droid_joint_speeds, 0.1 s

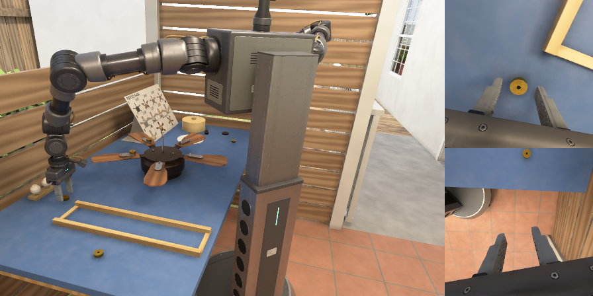R joints 114 52 -120 125 -73 6 97, 425 -350 1067, 0 0 -100, 90 -45 0, 40. L joints 63 80 -124 75 -29 9 -33, 258 697 788, 0 -1 -100, -82 57 0, 52. Torso joints 839. Base. Camera -896 661 1436, 80 -45 -39, -47 -88 6

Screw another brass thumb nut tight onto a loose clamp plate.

[0.00, 0.01, 0.00, 0.00, 0.00, 0.00, -0.01, 0.64, -0.11, -0.12, -0.01, -0.08, 0.05, -0.05, 0.07, 0.86, 0.000, 0.000, 0.000, 0.00]
